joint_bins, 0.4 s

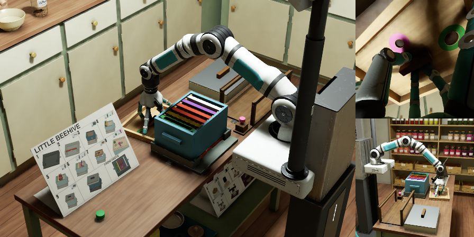R joints 2 60 71 0 48 -8, 716 -18 18, 0 0 -100, 99 12 0, 28, tips 0 -23 146, 113 -36 129, 13 18 146, -13 18 146, -113 -36 129. Torso joints 691. Base. Camera -608 1546 1488, 49 -65 -58, -80 -60 0

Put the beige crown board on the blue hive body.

128 128 128 128 128 128 21 128 136 128 132 126 124 125 124 128 131 124 128 128 128 127 128 128 128 128
